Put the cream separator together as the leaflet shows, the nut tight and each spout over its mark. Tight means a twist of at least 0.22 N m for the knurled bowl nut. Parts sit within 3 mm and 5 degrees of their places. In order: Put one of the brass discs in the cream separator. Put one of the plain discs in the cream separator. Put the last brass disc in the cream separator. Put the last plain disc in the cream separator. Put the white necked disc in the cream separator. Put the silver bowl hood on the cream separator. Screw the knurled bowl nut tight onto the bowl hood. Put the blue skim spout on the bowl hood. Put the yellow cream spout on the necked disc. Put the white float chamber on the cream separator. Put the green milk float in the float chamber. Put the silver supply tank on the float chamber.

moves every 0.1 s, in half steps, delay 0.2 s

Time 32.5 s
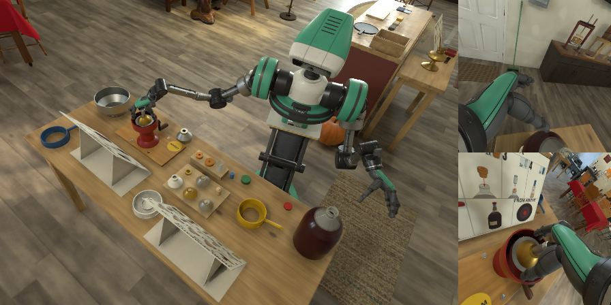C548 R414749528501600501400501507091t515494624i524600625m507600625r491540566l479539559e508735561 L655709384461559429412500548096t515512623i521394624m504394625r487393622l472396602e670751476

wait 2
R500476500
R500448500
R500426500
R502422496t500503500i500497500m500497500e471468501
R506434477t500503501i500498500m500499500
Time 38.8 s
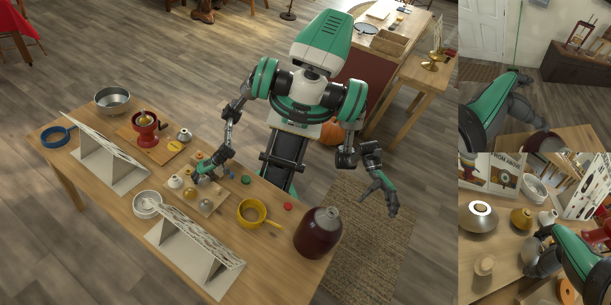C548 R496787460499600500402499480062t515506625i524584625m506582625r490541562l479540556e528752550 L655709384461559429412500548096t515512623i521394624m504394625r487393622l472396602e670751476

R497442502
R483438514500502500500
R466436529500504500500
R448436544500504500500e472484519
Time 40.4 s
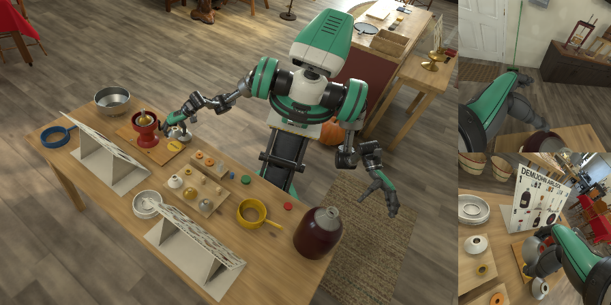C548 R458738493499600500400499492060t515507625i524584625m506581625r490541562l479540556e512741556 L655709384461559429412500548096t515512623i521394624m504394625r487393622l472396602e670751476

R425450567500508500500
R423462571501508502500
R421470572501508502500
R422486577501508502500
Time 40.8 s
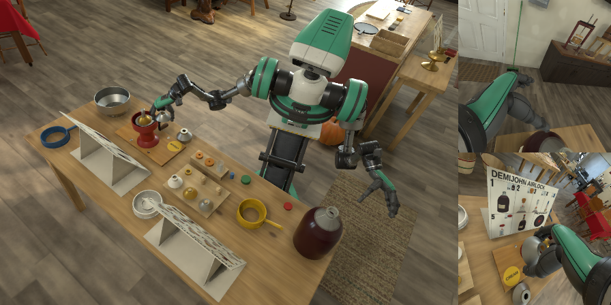C548 R442726506500600500400500496060t515507625i524584625m506581625r490541562l479540556e506735557 L655709384461559429412500548096t515512623i521394624m504394625r487393622l472396602e670751476

R423502578500508500500e491484519
R427520578500508500500e498490518
R434532570501508502500e503496515
R450536557501508502500e505502511
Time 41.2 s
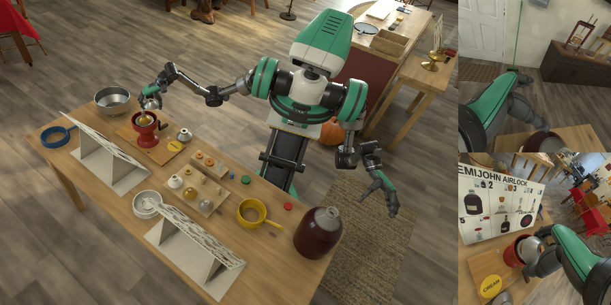C548 R427723521500600500400500502060t515507625i524584625m506581625r490541562l479540556e502730559 L655709384461559429412500548096t515512623i521394624m504394625r487393622l472396602e670751476

R465532541
R483520521
R495506506
hold
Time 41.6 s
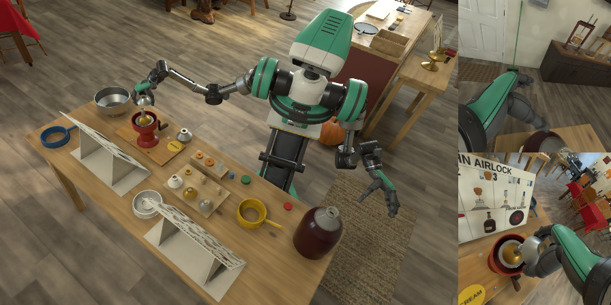C548 R416730533501600500400501506060t515507625i524584625m506581625r490541562l479540556e503730561 L655709384461559429412500548096t515512623i521394624m504394625r487393622l472396602e670752476

hold
hold
hold
R500500500
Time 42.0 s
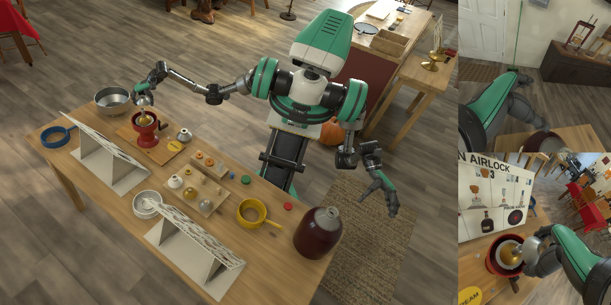C548 R415730534500600500400500506060t515507625i524584625m506581625r490541562l479540556e503730562 L655709384461559429412500548096t515512623i521394624m504394625r487393622l472396602e670751476

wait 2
R500504493507502500500
R499508484517502500500
R499514474524502500500
R498518470529500499500
R498524472528500498500
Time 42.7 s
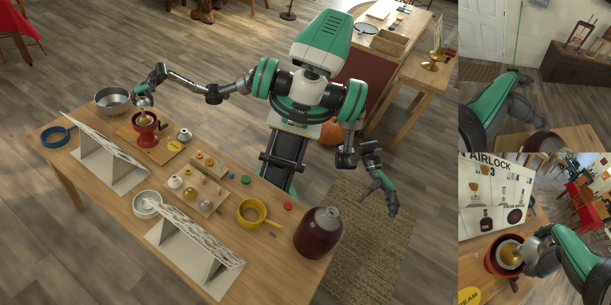C548 R415731533500600505400500507060t515507625i524584625m506581625r490541562l479540556e502729562 L655709384461559429412500548096t515512623i521394624m504394625r487393622l472396602e670751476

R498528480522500500500
R499534488513500501500
R501538494506500501500
R500528500
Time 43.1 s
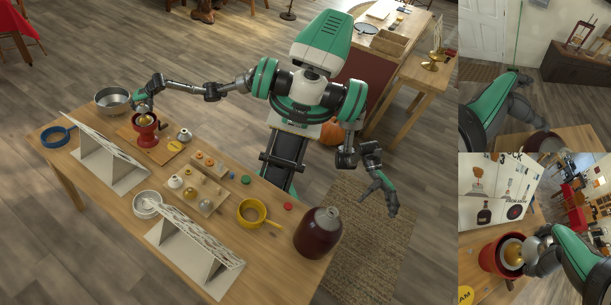C548 R414736528501597524400499507060t515507625i524584625m506581625r490541562l479540556e500726561 L655709384461559429412500548096t515512623i521394624m504394625r487393622l472396602e670751476

R498514504
R496506505500500500500
R498506504
R498506504
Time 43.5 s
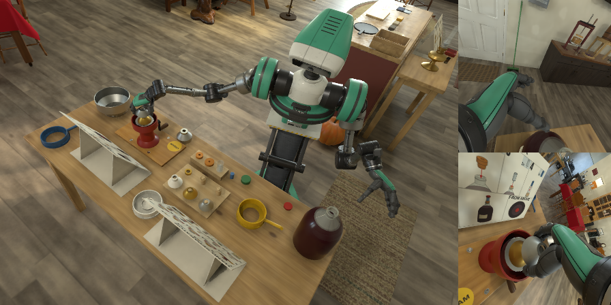C548 R414742528501596526400499508060t515507625i524584625m506581625r490541562l479540556e501727561 L655709384461559429412500548096t515512623i521394624m504394625r487393622l472396602e670751476

R500506503499500498500
R501506502492500496500
R502506499487500492500
hold
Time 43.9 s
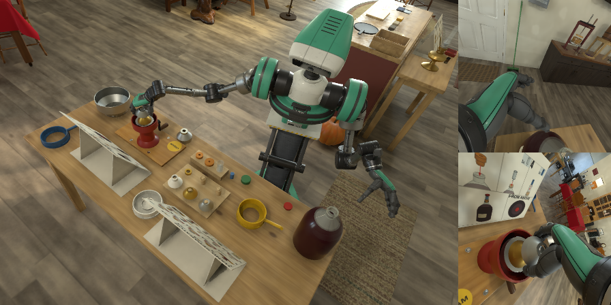C548 R414743529501596526400499507060t515507625i524583625m506581625r490541562l479540556e501728562 L655709384461559429412500548096t515512623i521394624m504394625r487393622l472396602e670751476

R500500500496500498500
hold
hold
R500502500497500500500
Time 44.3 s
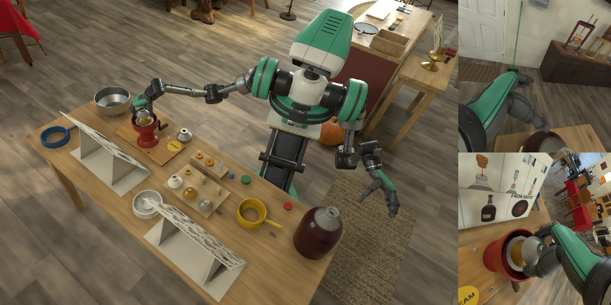C548 R414744528505598520400503507060t515507625i524584625m506581625r490541562l479540556e501728561 L655709384461559429412500548096t515512623i521394624m504394625r487393622l472396602e670751476

R500504500495500496500
R502506499495500496500
R502504499495500496500
R502506499495500496500
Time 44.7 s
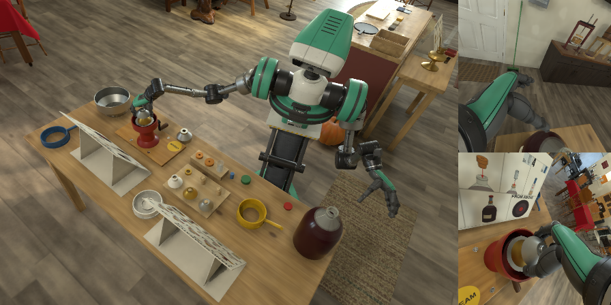C548 R414745528506598519400504507060t515507625i524584625m506581625r490541562l479540556e502729561 L655709384461559429412500548096t515512623i521394624m504394625r487393622l472396602e670751476

R500506500493500497500
R500506500493500497500
R500506500493500497500
R500506500493500500500
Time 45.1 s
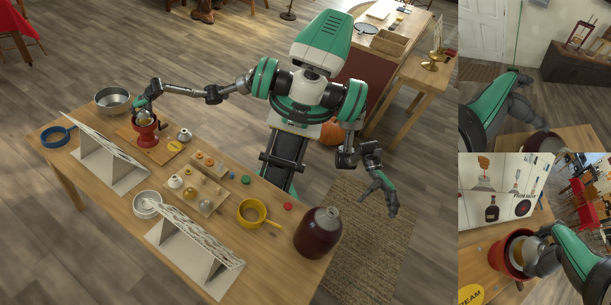C548 R414746528508599515400507507060t515507625i524584625m506581625r490541562l479540556e502729560 L655709384461559429412500548096t515512623i521394624m504394625r487393622l472396602e670751476

R500506500492500503500
R500506500490500507500
R501508502490500510500
R501508502488500511500
